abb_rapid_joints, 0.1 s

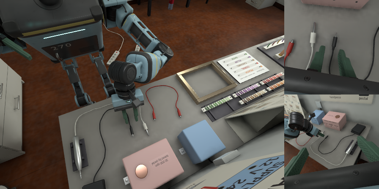R joints 104 46 -23 142 -103 89 43, 433 -145 312, 67 58 -46, 64 -77 -3, 110. L joints 97 28 -53 105 -130 102 49, 594 133 64, 41 -6 -91, -15 -99 0, 30. Torso joints 292. Base. Camera 808 72 595, -48 24 -84, 41 91 2
T_ROB_R: MoveAbsJ [104.4,46.2,-22.8,142.2,-103.1,89.1,43.2], vmax, fine, tool0;
T_ROB_R: g_MoveTo 110.0;
T_ROB_L: MoveAbsJ [96.9,27.7,-53.2,104.9,-130.4,101.8,49.2], vmax, fine, tool0;
T_ROB_L: g_MoveTo 29.7;
Set_torso [292.4];
Set_base [0.0,0.0,0.0];

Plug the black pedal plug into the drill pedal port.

T_ROB_R: MoveAbsJ [104.5,46.1,-22.8,142.1,-103.0,89.2,43.2], vmax, fine, tool0;
T_ROB_L: MoveAbsJ [97.9,27.3,-54.1,104.0,-130.1,101.7,49.7], vmax, fine, tool0;
